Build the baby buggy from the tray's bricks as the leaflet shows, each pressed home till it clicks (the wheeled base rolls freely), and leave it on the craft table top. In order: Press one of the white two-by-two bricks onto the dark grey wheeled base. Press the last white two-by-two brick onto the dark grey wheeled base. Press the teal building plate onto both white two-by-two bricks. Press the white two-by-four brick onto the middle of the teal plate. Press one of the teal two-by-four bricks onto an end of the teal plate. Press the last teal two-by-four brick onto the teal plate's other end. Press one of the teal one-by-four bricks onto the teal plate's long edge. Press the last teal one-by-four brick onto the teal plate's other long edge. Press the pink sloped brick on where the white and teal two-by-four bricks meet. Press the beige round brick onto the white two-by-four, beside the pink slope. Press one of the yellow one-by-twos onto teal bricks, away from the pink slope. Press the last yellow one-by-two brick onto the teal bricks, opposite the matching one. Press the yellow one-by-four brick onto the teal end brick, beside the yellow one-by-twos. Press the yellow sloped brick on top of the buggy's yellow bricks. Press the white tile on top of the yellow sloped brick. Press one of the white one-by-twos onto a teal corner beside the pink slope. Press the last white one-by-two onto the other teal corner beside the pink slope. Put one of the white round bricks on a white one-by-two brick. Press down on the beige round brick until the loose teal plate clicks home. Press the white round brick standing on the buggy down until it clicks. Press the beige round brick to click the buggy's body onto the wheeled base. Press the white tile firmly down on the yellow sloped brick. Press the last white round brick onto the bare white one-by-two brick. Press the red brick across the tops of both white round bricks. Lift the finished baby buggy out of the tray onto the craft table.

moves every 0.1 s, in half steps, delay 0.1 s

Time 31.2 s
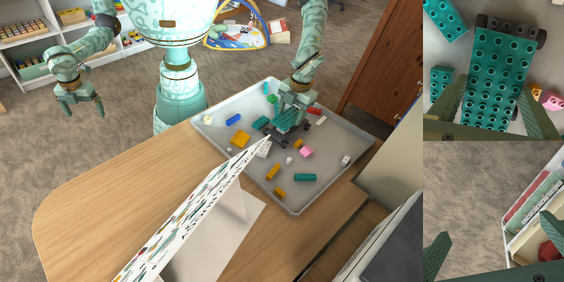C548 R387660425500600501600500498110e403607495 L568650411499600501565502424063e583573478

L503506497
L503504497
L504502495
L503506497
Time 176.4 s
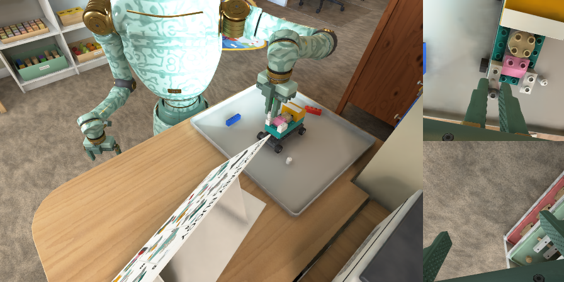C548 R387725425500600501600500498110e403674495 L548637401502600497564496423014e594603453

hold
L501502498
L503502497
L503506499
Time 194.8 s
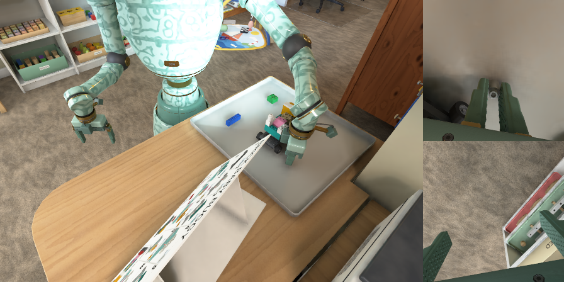C548 R387695425500600501600500498110e403644495 L563663375501600500466500406014e571604447

L498470504
L496444509
L490420519
L486402529
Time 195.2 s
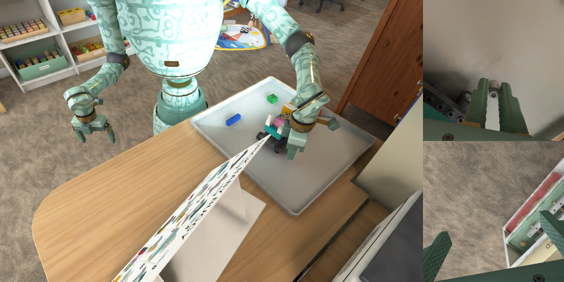C548 R387695425500600501600500498110e403644495 L563655376501600499466500406014e574602448

L483396534
L479416543
L476452553e530478526
L476482551e523492527
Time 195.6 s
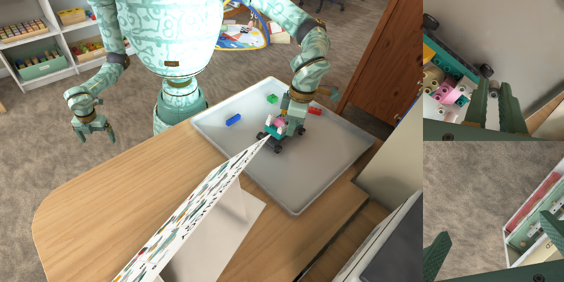C548 R387695425500600501600500498110e403644495 L558636386501600499466499406014e583593453

L482500538
L488506523
hold
hold
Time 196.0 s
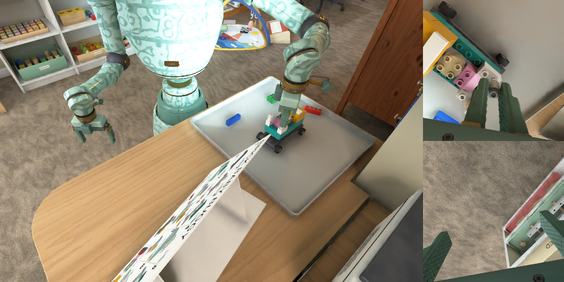C548 R387695425500600501600500498110e403644495 L556636391501600500466500406014e585593456

hold
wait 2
L501506498499498502500
L502512496
L502512496
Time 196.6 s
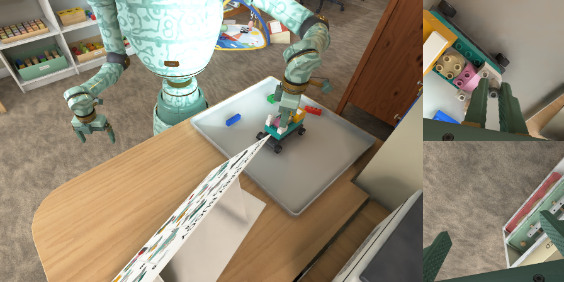C548 R387695425500600501600500498110e403644495 L556637391500600500466500406014e585594456

L498506499
L497502503
L498504506
L498504504
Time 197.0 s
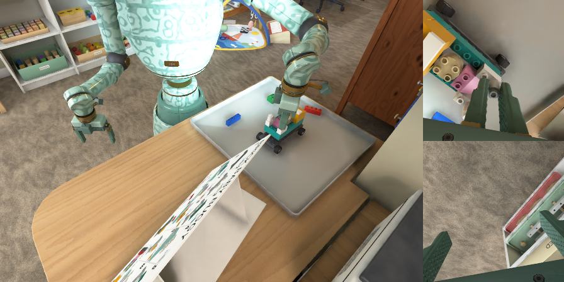C548 R387695425500600501600500498110e403644495 L556639390500600499466499406014e585594456

L499506502
L499508502
L499510502
hold
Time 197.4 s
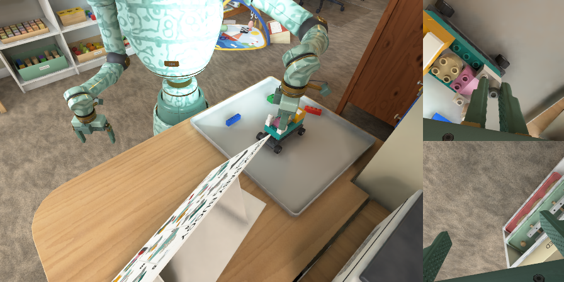C548 R387695425500600501600500498110e403644495 L556639390500600499466499406014e585595456

hold
hold
hold
hold
L502502501
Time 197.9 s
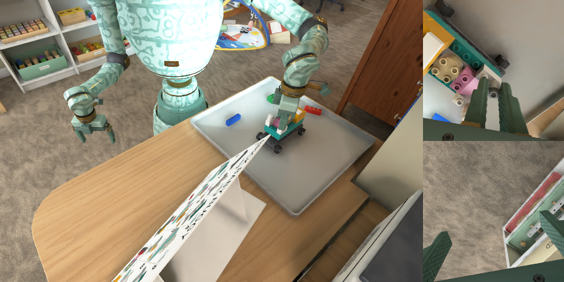C548 R387695425500600501600500498110e403644495 L556639390500600499466499406014e585595456

L502500501502500501510
L500500500500500500507
L499496502
L500480504
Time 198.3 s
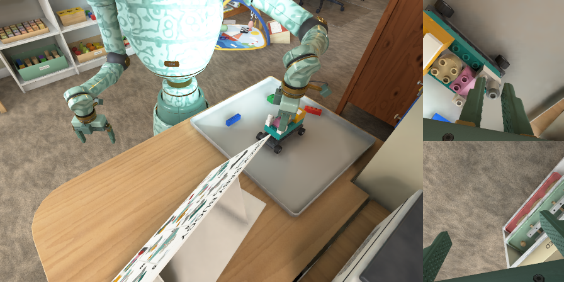C548 R387695425500600501600500498110e403644495 L556640390500600499466499406021e585595456

L509464510
L531462530
L552470557500502500509
L571484578502504501500
